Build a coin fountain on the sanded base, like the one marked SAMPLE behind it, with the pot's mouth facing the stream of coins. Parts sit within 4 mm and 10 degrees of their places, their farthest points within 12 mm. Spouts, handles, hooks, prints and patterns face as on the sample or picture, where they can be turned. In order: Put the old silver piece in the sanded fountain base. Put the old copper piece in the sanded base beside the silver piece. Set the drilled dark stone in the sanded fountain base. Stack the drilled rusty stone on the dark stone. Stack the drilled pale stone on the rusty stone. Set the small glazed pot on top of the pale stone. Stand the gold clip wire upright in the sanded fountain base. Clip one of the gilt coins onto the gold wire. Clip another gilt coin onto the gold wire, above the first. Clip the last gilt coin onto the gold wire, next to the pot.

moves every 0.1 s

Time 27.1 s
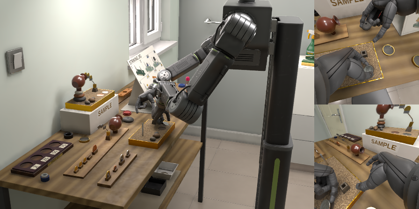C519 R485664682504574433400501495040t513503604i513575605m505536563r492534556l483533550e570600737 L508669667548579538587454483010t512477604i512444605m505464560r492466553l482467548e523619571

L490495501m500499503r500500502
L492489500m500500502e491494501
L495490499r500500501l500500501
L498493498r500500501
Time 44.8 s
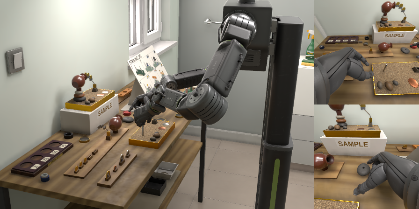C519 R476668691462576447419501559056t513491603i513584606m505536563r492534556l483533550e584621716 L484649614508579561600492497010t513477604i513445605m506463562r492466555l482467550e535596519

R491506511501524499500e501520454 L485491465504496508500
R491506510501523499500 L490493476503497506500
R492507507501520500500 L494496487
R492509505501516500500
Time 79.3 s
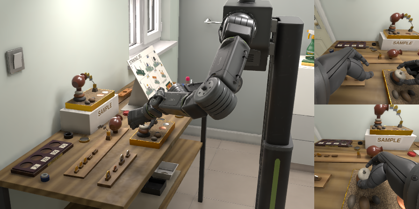C519 R485663636464577447418500557028t513511604i512568606m505537560r492533552l482533546e583630689 L479647604500576564600500501012t512478604i513444605m506463562r492466555l482467550e539591514

R507487518500498500500r500501503l500500503 L487504527498504500500t500516500i500484500
R505490532500494500500m500500501e501492540 L479507540498507500500t500518500i500483500
R502496541500488500500r500500501l500500501 L473508551497509501500t500518500i500482500
R499501544499484500500 L469509557497510501500t500516499i500485499e457520546
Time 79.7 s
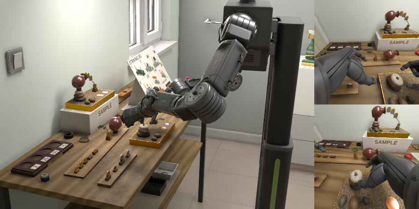C519 R487660644467577445415500552028t513511604i512568606m505537562r492534555l482533549e584628699 L473649615504578563600500494043t512498605i513422606m506463562r492466555l482467550e531597522

R498503542498481501500 L468510560497510501500e455516550
R498504542498479501500 L468510560497510501500
R498505543498478500500 L468510560497510501500
R497505546499477500500 L468509559497510501500
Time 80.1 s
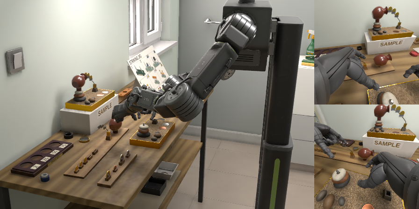C519 R486661657480576438405500532028t513511604i512568606m505537562r492534555l482533550e579619719 L463653635510580560598501482057t512508604i513414605m506463562r492466555l482467550e517602539

R497505548499478500500 L471509555497509500500
R497505547498478500500 L475509547497508500500
R498504538497480500500 L481508535498506501500
R498503531498485500500 L488508521499504501500
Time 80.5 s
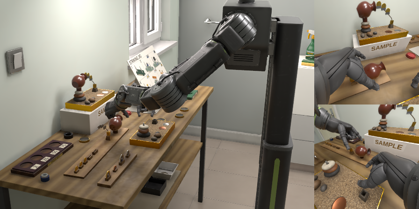C519 R486663670497574433400501506028t513511604i512568606m505537562r492534555l482533550e567600737 L455656651516582556596500473057t512508604i513414605m506463562r492466555l482467550e507601557

R496503530501492501500e435425513 L495508509
R496502529502495501500e442435501 L499507502
R498501525502496500500e455451494 L501506500
R500500518501494500500e469467492
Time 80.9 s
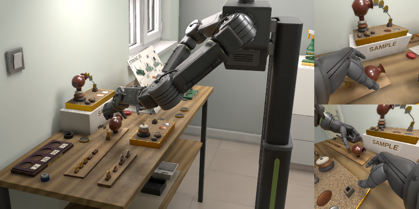C519 R485664679501574433400499498028t513511604i512568606m505537562r492534555l482533550e549579740 L453658654517582555596500471057t512508604i513414605m506463562r492466555l482467550e506601561

R502500511501495499500
R502500505
hold
hold
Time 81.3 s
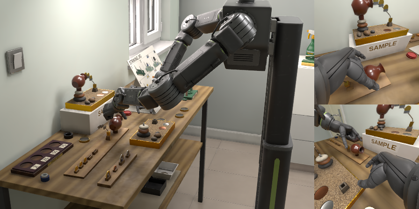C519 R485664682504574433400500494028t513511604i512568606m505537562r492534555l482533550e545575739 L453659654516582555596500471057t512508604i513414605m506463562r492466555l482467550e506602561

hold
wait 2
R501499498 L501499498
R501499497
hold
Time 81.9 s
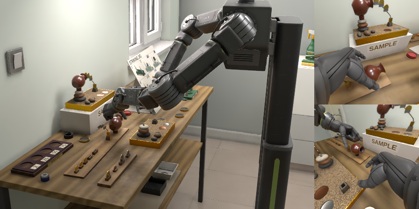C519 R485664682505574433400500493028t513511604i512568606m505537562r492534555l482533550e545575739 L453659654516582555596500471057t512508604i513414605m506463562r492466555l482467550e506602561

hold
R502500498
R502500499
hold
hold
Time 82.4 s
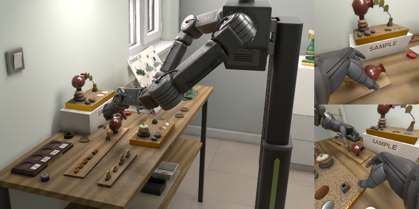C519 R485664682505574433400500493028t513511604i512568606m505537562r492534555l482533550e545575739 L453659654516582555596500471057t512508604i513414605m506463562r492466555l482467550e506602561

hold
Lm500500501
Li502499500m499500508
Lt500501500i504498500m498492526
Lt500502500i506498500m499468539
Li505499500m500455534
